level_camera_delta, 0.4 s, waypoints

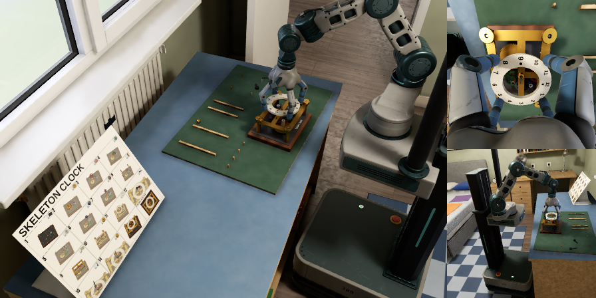R 208 1014 1283, 0 100 0, -29 0 96, 119, tips 0 -67 157, 66 0 158, 0 70 157, -72 0 157. Base. Camera 1139, 0 70 72, 100 0 0

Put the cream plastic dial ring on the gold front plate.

R499507497501500500486t500505500i491502500m499489500r512502501 B500500500
